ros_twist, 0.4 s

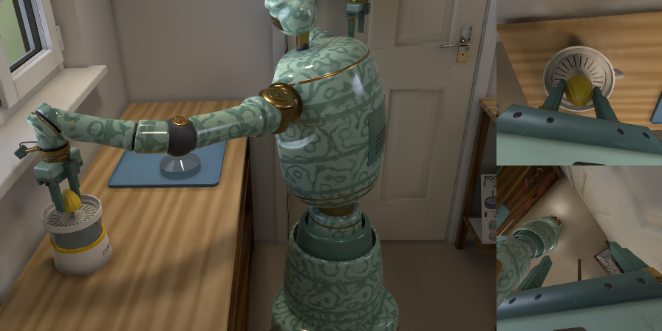R 114 -502 1104, 0 0 -100, 0 -100 0, 110. L 448 695 980, 0 0 -100, 14 -99 0, 50. Base. Camera -457 1405 1651, 43 -76 -49, -88 -47 -5

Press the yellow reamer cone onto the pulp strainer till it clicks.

right_twist: {linear: {x: 0.000, y: 0.000, z: 0.000}, angular: {x: 0.00, y: 0.00, z: 0.00}}
right_gripper: {position: 0.110}
left_twist: {linear: {x: 0.000, y: 0.000, z: -0.040}, angular: {x: 0.00, y: 0.00, z: 0.00}}
left_gripper: {position: 0.040}
cmd_vel: {linear: {x: 0.000, y: 0.000}, angular: {z: 0.000}}
